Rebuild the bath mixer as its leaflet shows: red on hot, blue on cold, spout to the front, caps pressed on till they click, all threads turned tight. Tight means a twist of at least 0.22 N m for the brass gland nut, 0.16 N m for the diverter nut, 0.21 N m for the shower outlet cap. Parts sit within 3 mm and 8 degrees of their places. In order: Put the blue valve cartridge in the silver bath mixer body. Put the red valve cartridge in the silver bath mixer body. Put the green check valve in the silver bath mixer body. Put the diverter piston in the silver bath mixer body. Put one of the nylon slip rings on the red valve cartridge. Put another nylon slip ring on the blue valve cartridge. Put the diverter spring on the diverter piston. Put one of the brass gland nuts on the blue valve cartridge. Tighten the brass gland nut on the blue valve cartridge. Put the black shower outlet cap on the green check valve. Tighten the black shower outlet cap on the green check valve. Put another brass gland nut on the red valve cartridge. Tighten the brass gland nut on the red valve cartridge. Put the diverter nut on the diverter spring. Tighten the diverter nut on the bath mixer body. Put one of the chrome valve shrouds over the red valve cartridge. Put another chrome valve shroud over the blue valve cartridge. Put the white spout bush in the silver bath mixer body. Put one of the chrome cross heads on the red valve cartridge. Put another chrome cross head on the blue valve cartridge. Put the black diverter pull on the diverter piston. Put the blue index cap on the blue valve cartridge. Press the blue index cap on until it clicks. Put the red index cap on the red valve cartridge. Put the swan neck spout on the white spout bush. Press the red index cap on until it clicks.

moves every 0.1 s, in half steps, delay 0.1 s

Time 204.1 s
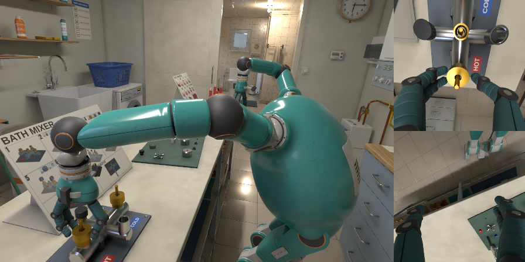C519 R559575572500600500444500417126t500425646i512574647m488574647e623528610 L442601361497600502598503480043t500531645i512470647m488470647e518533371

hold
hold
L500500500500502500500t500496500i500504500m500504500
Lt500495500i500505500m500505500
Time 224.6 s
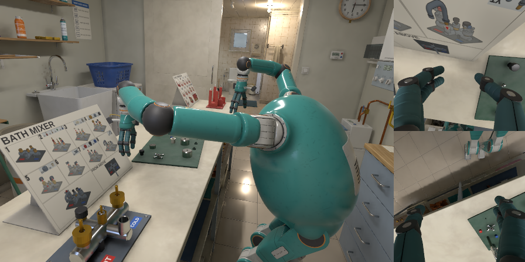C519 R559575572500600500444500417126t500425646i512574647m488574647e623528610 L439599476500600497511503599057t500537645i512464647m488463647e478548414

L525516626500528500500
L525514626502528501500
L523518625502526501500
L522520622502526501500
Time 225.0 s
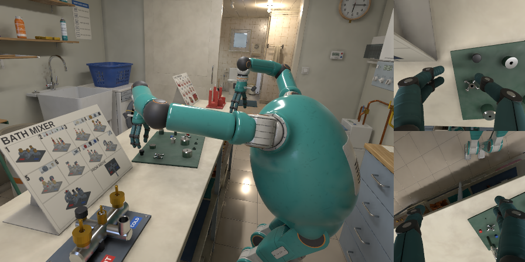C519 R559575572500600500444500417126t500425646i512574647m488574647e623527610 L444602503499600497531503595057t500537645i512464647m488463647e474551436

L521526615500524500500
L517528602500522500500
L509524571502516501500
L504518542502508501500
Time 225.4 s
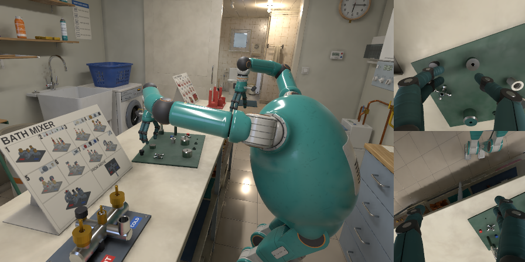C519 R559575572500600500444500417126t500425646i512574647m488574647e623527610 L449607528500600497548502588057t500537645i512464647m488463647e477554460

L500510518
hold
hold
hold
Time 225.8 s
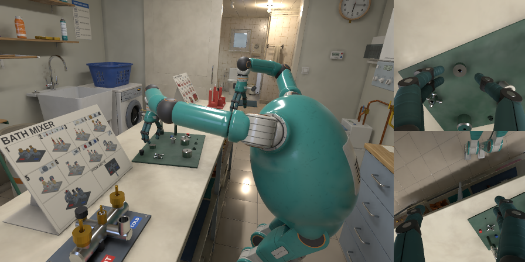C519 R559575572500600500444500417126t500425646i512574647m488574647e623527610 L449610534499600498551502586057t500537645i512464647m488463647e478556465

L501508498t500495500i500505500m500505500
L503518499500502500500
L502530501t500495500i500506500m500506500
L504536502t500495500i500506500m500506500
